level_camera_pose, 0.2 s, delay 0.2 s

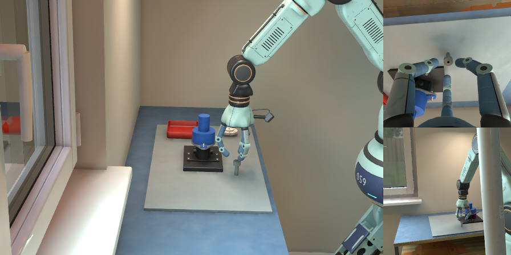R 151 701 1742, 0 100 0, -56 0 -83, 38, tips 0 -28 146, 23 14 147, -23 13 147. Base. Camera 781, 1 34 94, 100 -3 0
R538675685500600500444500417038t500500500i500500500m500500500 B500500500

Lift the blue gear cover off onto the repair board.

R526656697500600500447500415048t500495500i504502500m496503500
